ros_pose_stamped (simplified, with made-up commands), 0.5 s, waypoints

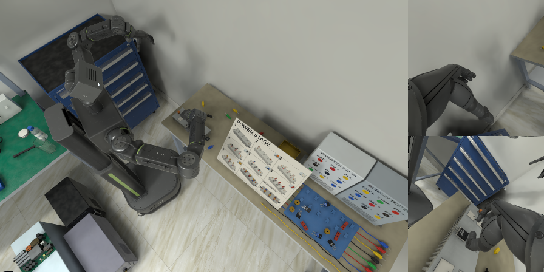R 424 -121 86, 6 10 -99, -23 97 9, 14, tips 14 20 90, 14 58 91, 6 36 62, -8 34 56, -18 33 50. L 448 331 312, 0 0 -100, -100 0 0, 81, tips 13 10 103, 18 -89 104, 3 -90 105, -11 -90 102, -24 -88 86. Base. Camera 180 -802 1211, 21 42 -88, 83 -55 -7
right_pose: {position: {x: 0.4238, y: -0.1209, z: 0.0859}, orientation: {x: -0.115, y: 0.992, z: 0.048, w: 0.035}}
right_gripper: {position: 0.0144}
right_thumb: {thumb_x: 0.0144, thumb_y: 0.0203, thumb_z: 0.0905}
right_index: {index_x: 0.0141, index_y: 0.0584, index_z: 0.0914}
right_middle: {middle_x: 0.0057, middle_y: 0.0362, middle_z: 0.0619}
right_ring: {ring_x: -0.0081, ring_y: 0.0336, ring_z: 0.0556}
right_little: {little_x: -0.0178, little_y: 0.0327, little_z: 0.0501}
left_pose: {position: {x: 0.4482, y: 0.3307, z: 0.3124}, orientation: {x: 0.707, y: -0.707, z: 0.000, w: 0.002}}
left_gripper: {position: 0.0806}
left_thumb: {thumb_x: 0.0126, thumb_y: 0.0104, thumb_z: 0.1033}
left_index: {index_x: 0.0177, index_y: -0.0891, index_z: 0.1042}
left_middle: {middle_x: 0.0034, middle_y: -0.0895, middle_z: 0.1052}
left_ring: {ring_x: -0.0105, ring_y: -0.0901, ring_z: 0.1021}
left_little: {little_x: -0.0237, little_y: -0.0879, little_z: 0.0857}
base: {forward: 0.0000, left: 0.0000, turn_left: 0.000}

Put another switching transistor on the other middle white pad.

right_pose: {position: {x: 0.3684, y: -0.1211, z: 0.0971}, orientation: {x: -0.115, y: 0.992, z: 0.049, w: 0.034}}
right_index: {index_x: 0.0140, index_y: 0.0584, index_z: 0.0913}
right_middle: {middle_x: 0.0057, middle_y: 0.0362, middle_z: 0.0620}
right_ring: {ring_x: -0.0081, ring_y: 0.0333, ring_z: 0.0557}
right_little: {little_x: -0.0173, little_y: 0.0324, little_z: 0.0501}
left_pose: {position: {x: 0.4481, y: 0.3306, z: 0.3125}, orientation: {x: 0.707, y: -0.707, z: 0.000, w: 0.002}}
base: {forward: 0.0000, left: -0.0001, turn_left: 0.000}
